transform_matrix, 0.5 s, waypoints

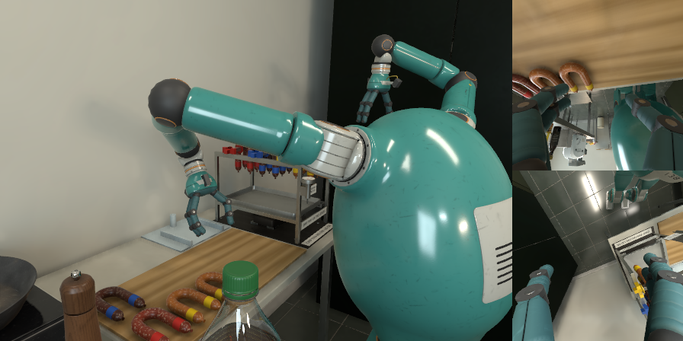R 329 -278 403, 0 0 -100, 0 100 0, 126, tips 0 -75 146, 12 74 147, -12 74 147. L 334 346 139, -52 -10 -85, 13 -99 4, 81, tips 0 50 145, 12 -49 147, -12 -48 147. Base. Camera -476 757 504, 81 -54 -23, -55 -83 1
right matrix: -1.000 0.002 0.002 0.329 0.002 1.000 0.002 -0.278 -0.002 0.002 -1.000 0.403; gripper: 0.126; thumb: 0.000 -0.075 0.146; index: 0.012 0.074 0.147; middle: -0.012 0.074 0.147
left matrix: 0.845 0.130 -0.520 0.334 0.091 -0.991 -0.100 0.346 -0.528 0.037 -0.849 0.139; gripper: 0.081; thumb: 0.000 0.050 0.145; index: 0.012 -0.049 0.147; middle: -0.012 -0.048 0.147
base: 0.000 0.000 0.000

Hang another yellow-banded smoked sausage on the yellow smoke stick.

right matrix: -1.000 0.002 0.001 0.329 0.002 1.000 0.002 -0.279 -0.001 0.002 -1.000 0.402
left matrix: 0.750 0.343 -0.566 0.264 0.331 -0.935 -0.128 0.400 -0.573 -0.092 -0.814 0.063
